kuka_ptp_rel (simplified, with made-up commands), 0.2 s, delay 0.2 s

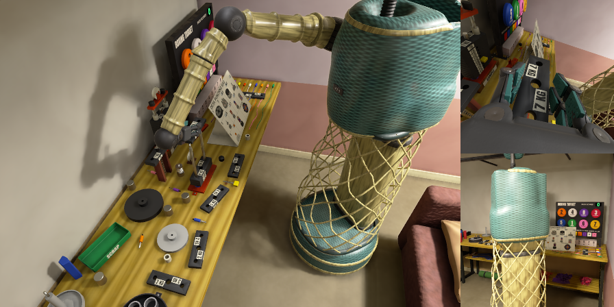R joints 111 0 15 70 -45 -102 -19, 771 -247 356, -59 -66 -46, -75 66 0, 56. Torso joints 836. Base. Camera 972 822 1194, -24 -69 -69, -92 39 -7

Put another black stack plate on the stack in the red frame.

PTP_REL {A1 -0.06, A2 -0.02, A3 0.00, A4 -0.11, A5 -0.01, A6 -0.05, A7 -0.04}
GRIP(45.8)
